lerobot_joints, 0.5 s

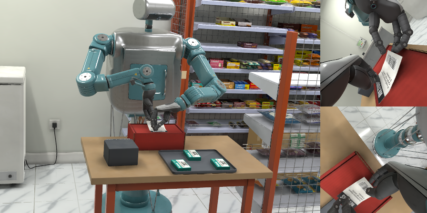R joints 63 23 -72 120 48 -97 -102, 438 -40 913, 79 19 -59, -60 3 -80, 15, tips 15 32 124, 21 62 125, 4 62 125. L joints 59 17 -57 77 89 -51 -66, 534 -46 894, 24 -36 -90, 11 93 -34, 0, tips 10 -49 120, 20 -43 122, 4 -53 127. Torso joints 299. Base. Camera 2354 -548 1462, -93 26 -24, 25 96 7
{"right_j1.pos": 63.2, "right_j2.pos": 22.8, "right_j3.pos": -72.3, "right_j4.pos": 120.1, "right_j5.pos": 47.9, "right_j6.pos": -96.7, "right_j7.pos": -101.8, "right_grip.pos": 15, "right_thumb_x.pos": 15.4, "right_thumb_y.pos": 32.0, "right_thumb_z.pos": 124.4, "right_index_x.pos": 21.1, "right_index_y.pos": 61.5, "right_index_z.pos": 125.5, "right_middle_x.pos": 3.8, "right_middle_y.pos": 61.9, "right_middle_z.pos": 124.9, "left_j1.pos": 58.5, "left_j2.pos": 17.3, "left_j3.pos": -57.4, "left_j4.pos": 77.2, "left_j5.pos": 89.2, "left_j6.pos": -51.1, "left_j7.pos": -65.7, "left_grip.pos": 0, "left_thumb_x.pos": 10.3, "left_thumb_y.pos": -49.0, "left_thumb_z.pos": 119.9, "left_index_x.pos": 20.0, "left_index_y.pos": -43.3, "left_index_z.pos": 122.5, "left_middle_x.pos": 4.1, "left_middle_y.pos": -53.1, "left_middle_z.pos": 127.0, "t1.pos": 299.3, "forward.pos": 0.0, "left.pos": 0.0, "turn_left.pos": 0.0}

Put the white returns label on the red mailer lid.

{"right_j1.pos": 62.6, "right_j2.pos": 23.2, "right_j3.pos": -72.7, "right_j4.pos": 122.3, "right_j5.pos": 47.5, "right_j6.pos": -97.7, "right_j7.pos": -100.3, "right_grip.pos": 15, "right_thumb_x.pos": 15.4, "right_thumb_y.pos": 32.2, "right_thumb_z.pos": 124.4, "right_index_x.pos": 20.7, "right_index_y.pos": 61.5, "right_index_z.pos": 125.7, "right_middle_x.pos": 3.7, "right_middle_y.pos": 61.4, "right_middle_z.pos": 125.4, "left_j1.pos": 58.3, "left_j2.pos": 17.4, "left_j3.pos": -57.6, "left_j4.pos": 76.9, "left_j5.pos": 89.1, "left_j6.pos": -51.2, "left_j7.pos": -65.9, "left_grip.pos": 0, "left_thumb_x.pos": 13.6, "left_thumb_y.pos": -44.1, "left_thumb_z.pos": 122.3, "left_index_x.pos": 22.6, "left_index_y.pos": -48.0, "left_index_z.pos": 125.2, "left_middle_x.pos": 3.6, "left_middle_y.pos": -47.0, "left_middle_z.pos": 125.2, "t1.pos": 299.1, "forward.pos": 0.1, "left.pos": 0.0, "turn_left.pos": 0.0}
